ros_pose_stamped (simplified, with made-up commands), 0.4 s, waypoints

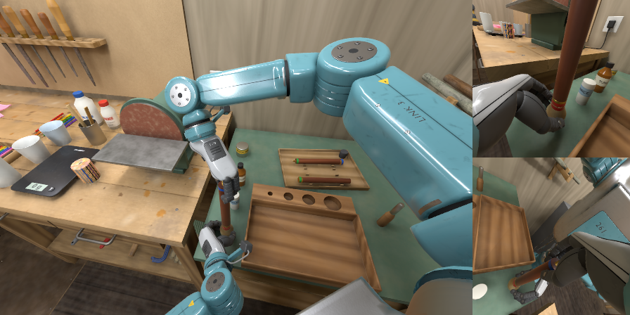R 395 -107 232, 0 0 -100, -98 -17 0, 16, tips 15 31 124, 22 62 125, 3 63 125. L 395 -99 29, 45 -60 -67, -80 -60 0, 33, tips 14 -20 124, 21 -68 125, 4 -68 125. Base. Head -22 44. Camera 133 -30 599, 67 -27 -69, -38 -93 0
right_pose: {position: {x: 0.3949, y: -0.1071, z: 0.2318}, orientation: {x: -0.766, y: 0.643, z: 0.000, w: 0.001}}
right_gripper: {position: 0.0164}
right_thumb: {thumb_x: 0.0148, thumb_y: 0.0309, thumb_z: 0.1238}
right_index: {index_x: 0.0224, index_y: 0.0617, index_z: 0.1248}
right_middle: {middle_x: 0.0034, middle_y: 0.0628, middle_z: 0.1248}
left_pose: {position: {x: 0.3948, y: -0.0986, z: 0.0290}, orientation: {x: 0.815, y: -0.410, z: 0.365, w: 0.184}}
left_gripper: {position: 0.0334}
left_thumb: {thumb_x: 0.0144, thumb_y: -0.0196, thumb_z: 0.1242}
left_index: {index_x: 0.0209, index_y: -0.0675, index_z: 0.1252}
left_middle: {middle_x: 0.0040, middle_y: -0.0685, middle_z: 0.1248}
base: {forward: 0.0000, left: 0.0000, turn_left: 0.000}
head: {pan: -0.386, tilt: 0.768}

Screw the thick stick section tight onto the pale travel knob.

right_pose: {position: {x: 0.3955, y: -0.1068, z: 0.2318}, orientation: {x: -0.576, y: 0.818, z: 0.001, w: 0.000}}
right_gripper: {position: 0.0015}
right_thumb: {thumb_x: 0.0179, thumb_y: 0.0558, thumb_z: 0.1142}
right_index: {index_x: 0.0207, index_y: 0.0461, index_z: 0.1188}
right_middle: {middle_x: 0.0041, middle_y: 0.0538, middle_z: 0.1209}
left_pose: {position: {x: 0.3948, y: -0.0982, z: 0.0258}, orientation: {x: 0.816, y: -0.410, z: 0.364, w: 0.182}}
left_gripper: {position: 0.0183}
left_thumb: {thumb_x: 0.0153, thumb_y: -0.0487, thumb_z: 0.1162}
left_index: {index_x: 0.0199, index_y: -0.0477, index_z: 0.1184}
left_middle: {middle_x: 0.0049, middle_y: -0.0595, middle_z: 0.1228}
base: {forward: 0.0000, left: 0.0002, turn_left: 0.000}
